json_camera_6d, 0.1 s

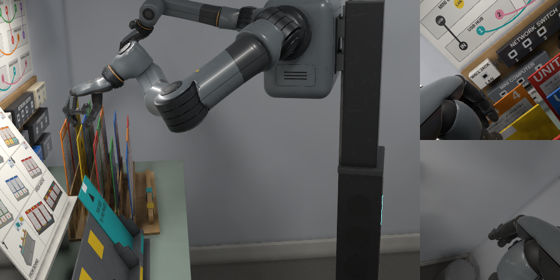R -283 -274 2151, 4 96 28, -75 -16 64, 96, tips 17 -13 122, 29 106 123, 6 107 125, -18 107 121. L -341 -50 1574, -21 95 24, 97 18 17, 15, tips 17 -31 124, 25 -63 125, 6 -62 124, -13 -41 66. Base. Camera 689, -4 -96 -28
{"right": {"position": [-0.283, -0.274, 2.151], "rotation": [-0.662, 0.235, -0.712, -0.749, -0.162, 0.643], "gripper": 0.096, "thumb": [0.017, -0.013, 0.122], "index": [0.029, 0.106, 0.123], "middle": [0.006, 0.107, 0.125], "ring": [-0.018, 0.107, 0.121]}, "left": {"position": [-0.341, -0.050, 1.574], "rotation": [-0.114, -0.265, 0.957, 0.970, 0.178, 0.165], "gripper": 0.015, "thumb": [0.017, -0.031, 0.124], "index": [0.025, -0.063, 0.125], "middle": [0.006, -0.062, 0.124], "ring": [-0.013, -0.041, 0.066]}, "base": [0.000, 0.000, 0.000]}

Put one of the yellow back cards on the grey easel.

{"right": {"position": [-0.283, -0.274, 2.151], "rotation": [-0.662, 0.235, -0.712, -0.749, -0.162, 0.643], "gripper": 0.096, "thumb": [0.017, -0.013, 0.122], "index": [0.029, 0.106, 0.124], "middle": [0.006, 0.107, 0.125], "ring": [-0.018, 0.107, 0.121]}, "left": {"position": [-0.342, -0.038, 1.577], "rotation": [-0.115, -0.273, 0.955, 0.970, 0.175, 0.166], "gripper": 0.015, "thumb": [0.017, -0.031, 0.124], "index": [0.025, -0.063, 0.125], "middle": [0.006, -0.062, 0.124], "ring": [-0.013, -0.041, 0.067]}, "base": [0.000, 0.000, 0.000]}
